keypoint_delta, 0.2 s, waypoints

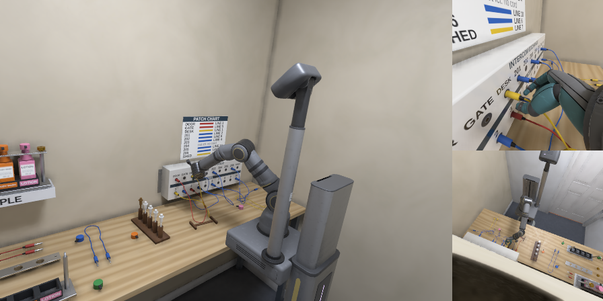R -114 588 1447, -48 71 52, 74 0 67, 12, tips 13 22 104, 13 56 105, 5 37 60. Base. Camera 777, 3 26 96, 99 -11 0

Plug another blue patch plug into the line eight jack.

R510490490496501496502501503t500497500i500503500m500500501
